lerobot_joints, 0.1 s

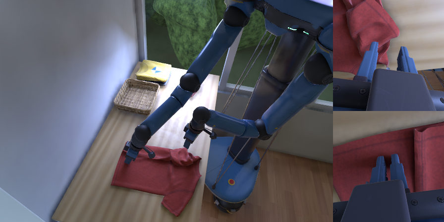R joints -13 46 31 -14 -58 64, 728 -107 20, 36 -13 -92, -68 -71 -17, 11. L joints -30 8 108 2 -108 -36, 441 3 96, 10 -9 -99, -91 -41 -6, 36. Torso joints 681. Base. Camera 883 456 1036, -37 -55 -75, -85 52 3
{"right_j1.pos": -13.5, "right_j2.pos": 45.6, "right_j3.pos": 30.5, "right_j4.pos": -14.1, "right_j5.pos": -57.9, "right_j6.pos": 64.5, "right_grip.pos": 12, "left_j1.pos": -29.7, "left_j2.pos": 8.0, "left_j3.pos": 107.9, "left_j4.pos": 1.6, "left_j5.pos": -108.1, "left_j6.pos": -35.7, "left_grip.pos": 38, "t1.pos": 681.4, "forward.pos": 0.0, "left.pos": 0.0, "turn_left.pos": 0.0}

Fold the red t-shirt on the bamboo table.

{"right_j1.pos": -13.4, "right_j2.pos": 45.8, "right_j3.pos": 29.7, "right_j4.pos": -14.0, "right_j5.pos": -57.4, "right_j6.pos": 64.5, "right_grip.pos": 12, "left_j1.pos": -30.9, "left_j2.pos": 7.8, "left_j3.pos": 108.0, "left_j4.pos": 0.4, "left_j5.pos": -107.8, "left_j6.pos": -27.6, "left_grip.pos": 38, "t1.pos": 681.2, "forward.pos": 0.0, "left.pos": 0.0, "turn_left.pos": 0.0}
